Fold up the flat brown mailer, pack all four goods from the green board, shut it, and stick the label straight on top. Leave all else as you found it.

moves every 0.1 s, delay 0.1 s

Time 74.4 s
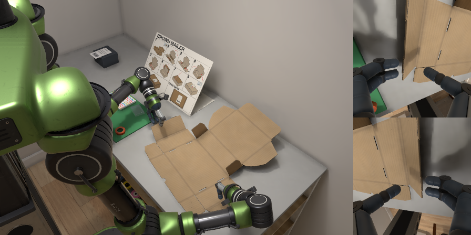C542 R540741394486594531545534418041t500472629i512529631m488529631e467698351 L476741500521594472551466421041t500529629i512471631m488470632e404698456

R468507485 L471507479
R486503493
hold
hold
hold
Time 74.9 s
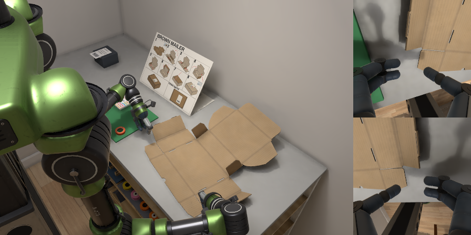C542 R530743389490595528544530415040t500472629i512528631m488528631e458699350 L467743494520595477554470421040t500529629i512472631m488472630e399699449

R487511509498496501500 L502511484500504502500
R477522518496493502500 L506521471501507504500
R473528524495493501500 L510528465502507504500
R478527524 L512526469502504503500
R485521519 L510521478
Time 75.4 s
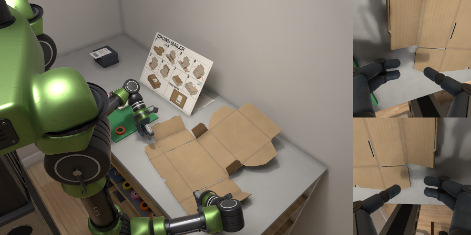C542 R524749394487596523549527417040t500472629i512528631m488528631e455699349 L469750486514596477550473418040t500529629i512472631m488472630e397699446

R490515513 L507514485
R492508510 L505508488
R493503509 L505504490
R494501508 L504501491
R496499506 L503500494
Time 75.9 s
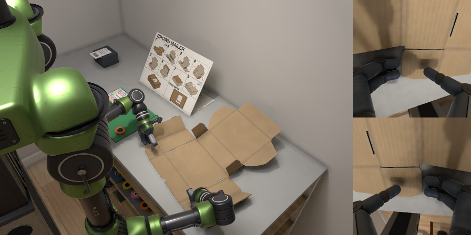C542 R520754400487597522550526417040t500472629i512528631m488528631e453699349 L472754480513597478550474417040t500529629i512472630m488472630e396699444

R497497503 L501497496500500500500
R498494502 L501495497
R498491501502500501500 L500491497498500499500i500503500
R498487501503500502500i500496499m500496499 L500488498497500498500m500504500
R498485502504500503500 L500484497495500497500i500505499
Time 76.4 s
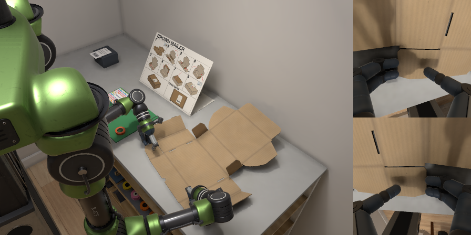C542 R519753401486596523550527417042t500472629i512531631m488531631e453699349 L473753479514596477550473417043t500529629i512469631m488469631e396699444

R497482503505500503500i500495499m500495499 L502482496495500496500m500505499
R496479505506500503500i500494499m500494499 L503479494494500496500i500506498m500506499
R495477507506500503500 L504478492494500496500i500507498m500507499
R493477511505500503500i500493498m500493498 L506477489495501497500
R491477514504500503500m500493498 L508477485496501498500i500508498m500508498
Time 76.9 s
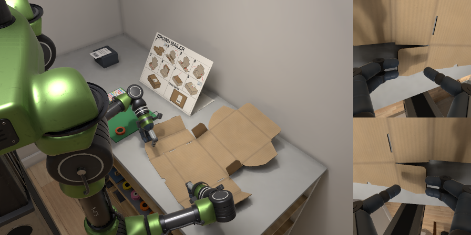C542 R519745402483594529548534419042t500472629i512530631m488530631e453699349 L474745477518594471549466420042t500529629i512470631m488470631e396699444

R488478518i500493499m500493499 L511478481m500507499
R486480521 L513480477498500499500
R483483525 L515483473i500504500
R481486529i500499501 L517486470i500502501
R479493532i500501502m500500502 L519494467i500500502m500499502
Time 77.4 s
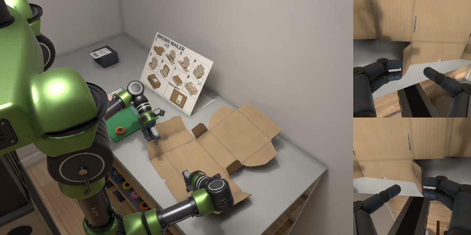C542 R514736410482593531548536420034t500472629i512523629m488523629e452699349 L478736470519593469548464420035t500529629i512477628m488477628e396699443

R478501534i500503502m500502502 L520502465i500498502
R479511533i500504502m500504502 L520511466i500496503m500496503
R480520531i500506503m500505503 L518520468i500494503m500494504
R485532523i500508504m500507504 L514531476i500493503m500492504
R490536516i500503501m500505502 L509536484m500495502
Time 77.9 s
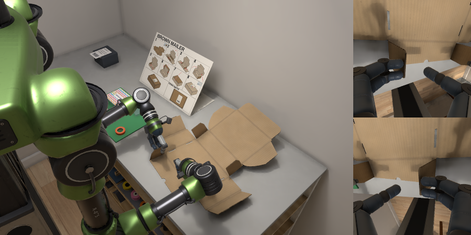C542 R506738423481593531548536420037t500471629i512526631m488526631e451700348 L486739457519593468548463420037t500529629i512475631m488475631e394700442

R494537508 L504538491i500498500m500496501
R496534503i500500499 L501534495
R498525500 L500524498m500498500
R499515500m500501499 L500514499
L499507500m500499499
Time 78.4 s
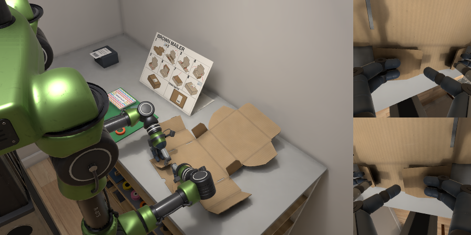C542 R504751426481593532548537420040t500471629i512528631m488528631e451699348 L488751454519593468548463420040t500529629i512472631m488471631e395699442

hold
Rm500502501 Lm500498501
R499502500
Lm500497502
Rm500502502 L500502499
Li500498502m500497503
R499499500501500499500i500502502 L500500499500500499500i500497502
R500488499504503494500 L499488500504497494500m500496503
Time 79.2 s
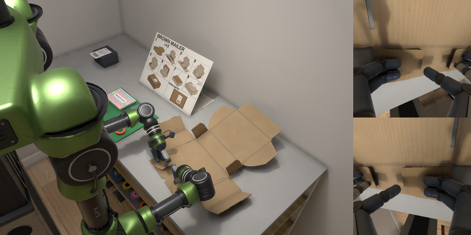C542 R504752426482593532548537420039t500471629i512527630m488527630e451699348 L488752454519593469548463420039t500529629i512473630m488473630e394699442

R501474497507505487500m500503503 L498475502508495488500i500497502
R503465491508507482500m500502502 L493466507512493484500i500499501m500497502
R505464484508508478500i500500499 L488465512515492483500i500501499m500499501
R508473479507508477500i500499499 L485473517518492483500
R511484477506508476500m500498498 L485483520519492484500m500502498
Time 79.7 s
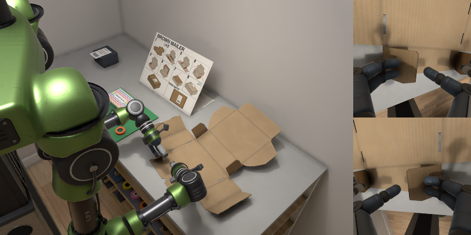C542 R507741422507591541549533419041t500471629i512528631m488530633e439698340 L486741458539591486548467419041t500529629i512472631m488469633e382698435

R511493477505507475500 L485493520520493484500m500503498
R510500478504507474500t500504501i500496500m500500499 L486500519521493484500t500496500i500504500m500501498
R507504483505507472500t500511501i500488500m500492500 L488504514522493483500t500488500i500512500m500508499
R503506488505506470500t500512500i500488500m500488500 L491506509524494482500m500512500
R501505493505506468500t500505500i500495500m500487500 L493505504526494481500t500495500i500507500m500512500
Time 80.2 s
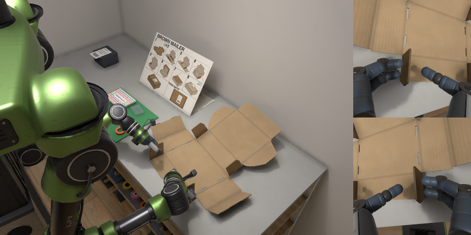C542 R512740415542579544551520416025t500480630i512519631m488523631e423693331 L481740465559579516550480416025t500520629i512480631m488476631e367694425

R500504495506505467500t500504500i500495500m500494500 L495504502527495480500t500496500i500505500m500505500
R500502497507504468500t500501500i500499500m500500499 L497502501526496479500m500505500
R500501498507503468500t500505497i500496498m500498498 L498501501525497479500t500495498i500503499m500502499
R500501498508502470500t500501500i500499500m500499500 L499501501523498479500t500499500i500501500m500503500
R500501498508502472500t500504498i500497499m500496499 L499501501521498479500t500496498i500504499m500503499
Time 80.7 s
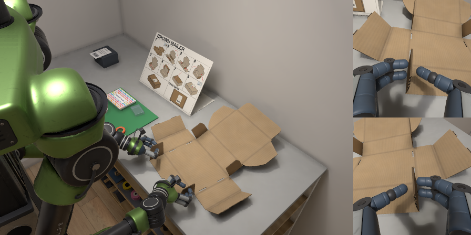C542 R512740414574548548552505415014t500485628i512515630m488516630e419687319 L481740466577548543551495414013t500515628i512485630m488484630e354689424

R500501498507501479500t500507497i500495498m500494498 L499501501516499484500t500501501i500500501m500501500
R501501498504501487500t500499501i500500501m500499501 L498501501
Rt500497502i500501501
Rm500502501 Li500499500
Rm500501500
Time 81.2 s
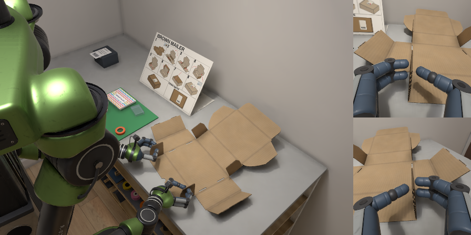C542 R513740414582531549551500414012t500485629i512514630m488514631e420687316 L481740467582531549551500414013t500516629i512486631m488485630e353688426

hold
Rt500505500i500495500m500495500 Lt500495500i500505499m500504500
Li500505500
Rt500505500i500495500m500495500 Lt500495500i500505500m500505500
Rt500505500i500495500m500495500 Lt500495500i500505500m500505500
Rt500505500i500495500m500495500 Lt500495500i500505500m500505500
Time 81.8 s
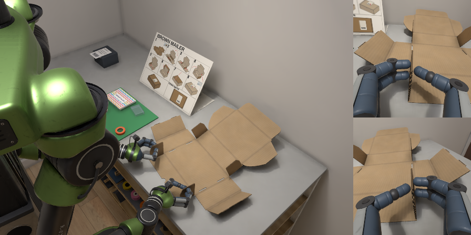C542 R513740414582530549551500414003t500489629i512509631m488510631e420687316 L481740467582531549551500414004t500511629i512490631m488490630e353688426

Rt500505500i500495500m500495500 Lt500495500i500505500m500505500
Rt500506496i500496497m500496497 Lt500498498i500502499m500501499
Rt500513489i500491493m500490493 Lt500491492i500507495m500507495
Rt500519482i500486488m500485488 Lt500484486i500513491m500512491
Rt500517484i500486490m500486490 Lt500482484i500515489m500514490
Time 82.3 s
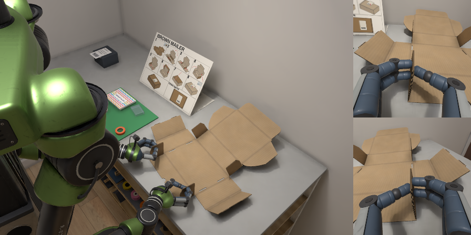C542 R513740414582530549551500414000t500493629i512507630m488508630e420687316 L481740467582531549551500414000t500508629i512493630m488492630e353688426

R499500501498500503500t500518485i500484490m500485490 L500500500498500502500t500483486i500514490m500514491
R499499501494499510500t500517486 L501500499494500509500t500483486i500515490
R499499501490499516500 L501499498490501516500
R502498501487499522500 L503499499486501522500t500483487i500515491m500515491
R504498502484500526500 L504498501484500526500
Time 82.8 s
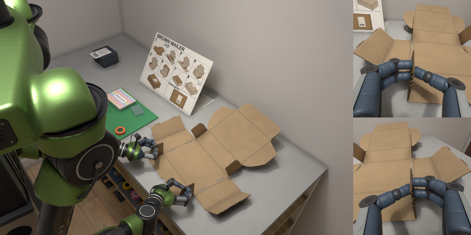C542 R512740414578542547552500415000t500493628i512507629m488508630e420687317 L481740466578542546551500414000t500507628i512493630m488492630e353688426

R508497503483501529500 L507497504482500529500
R511496505481501530500 L510497507482499531500
R514496506481501531500i500484491m500483488 L512497509481499531500m500517488
R515497508481501531500 L514497510481499531500
R516498509481501531500 L516498510481499531500
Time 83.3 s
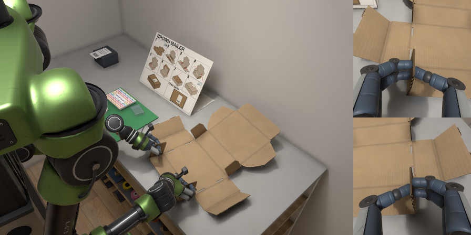C542 R515739416555577533552500414000t500493628i512508629m488508631e430694330 L484739468555577533551500414000t500507628i512493629m488491631e369695431

R517499511481500531500 L517499510481500531500
R518501512481500532500 L518501510481500532500
R518502512481500532500 L519503511481500531500
R519505513483500529500 L520505511482500529500
R519507514485500526500 L521508511484500525500
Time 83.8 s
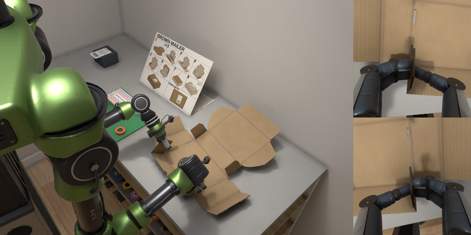C542 R522739420518598510551499414000t500493628i512507629m488508631e456699350 L491739472518598511552501414000t500507627i512493629m488491631e399699444

R519510514488499521500t500517488m500483487 L521511510487500521500
R519513514491499517500 L520514510489500516500
R517516513494500512500 L519517510492500511500
R516519512 L517520509t500484488m500517488
R512517509 L513518506
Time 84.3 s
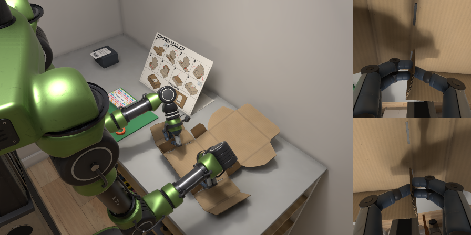C542 R529744424493600494551499414000t500493628i512507631m488509629e474696363 L498744476491600496551501414000t500507627i512493630m488491629e419695455

L508513503
R503506503
Ri500484488m500483491
R500502502502500499500
Lt500484489i500515489m500517491
